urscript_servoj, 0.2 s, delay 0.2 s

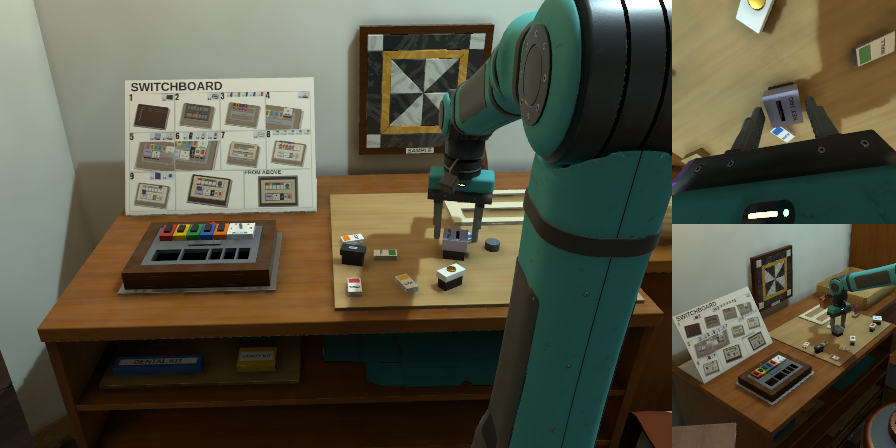R joints -4 -8 121 0 66 11, 548 37 833, 0 0 -100, 12 99 0, 57. Camera -379 145 1318, 88 11 -46, 12 -99 -1
servoj([-0.0755, -0.1364, 2.1166, -0.0004, 1.1554, 0.1929])
rq_move(123)

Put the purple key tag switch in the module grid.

servoj([-0.0752, -0.1351, 2.1224, -0.0004, 1.1497, 0.1926])
rq_move(216)
